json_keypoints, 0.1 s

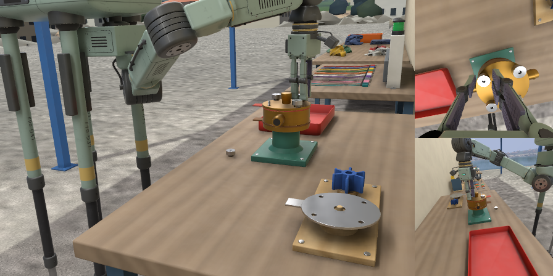R 698 48 165, -1 0 -100, -26 -97 0, 33. Base. Camera 900 -967 350, -41 86 -29, 91 42 -5
{"arm": {"points": [699.1, 48.4, 285.0, 705.4, 74.2, 165.0, 691.5, 22.5, 165.1]}, "base": [0.0, 0.0, 0.000]}

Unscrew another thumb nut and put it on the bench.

{"arm": {"points": [697.6, 48.4, 286.0, 716.3, 67.2, 166.0, 677.8, 30.1, 166.0]}, "base": [0.1, 0.0, 0.000]}
